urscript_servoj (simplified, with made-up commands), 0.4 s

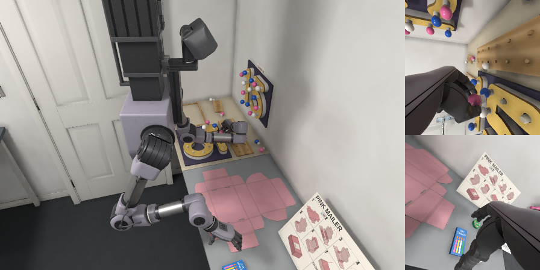R joints -33 8 138 0 -68 0, 295 -303 964, 1 -12 -99, 100 8 0, 96, tips 15 -12 123, 26 105 124, 5 106 125, -16 106 122, -40 102 103. L joints 7 13 77 -40 -110 53, 319 493 923, -68 17 -71, -20 -98 -4, 23, tips 15 -27 124, 22 -65 125, 5 -65 125, -12 -43 56, -28 -41 51. Torso joints 583. Base. Camera 228 -957 2082, -2 78 -63, 100 1 -2
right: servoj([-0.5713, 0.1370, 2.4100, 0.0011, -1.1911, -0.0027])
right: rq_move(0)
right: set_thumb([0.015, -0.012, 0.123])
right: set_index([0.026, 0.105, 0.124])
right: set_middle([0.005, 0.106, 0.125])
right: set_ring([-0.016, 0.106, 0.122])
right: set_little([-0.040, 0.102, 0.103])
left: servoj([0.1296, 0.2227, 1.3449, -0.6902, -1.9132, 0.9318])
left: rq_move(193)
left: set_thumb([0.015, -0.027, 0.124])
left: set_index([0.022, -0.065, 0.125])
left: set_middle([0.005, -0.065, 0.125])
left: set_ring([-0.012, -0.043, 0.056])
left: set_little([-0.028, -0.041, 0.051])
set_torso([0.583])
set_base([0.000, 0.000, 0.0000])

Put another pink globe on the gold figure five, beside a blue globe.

right: servoj([-0.5723, 0.1401, 2.4102, 0.0037, -1.1902, 0.0001])
left: servoj([0.1599, 0.1661, 1.1963, -0.7434, -1.8527, 0.9071])
left: rq_move(235)
left: set_thumb([0.016, -0.041, 0.121])
left: set_index([0.022, -0.059, 0.124])
left: set_middle([0.005, -0.057, 0.122])
set_base([0.000, 0.000, 0.0001])
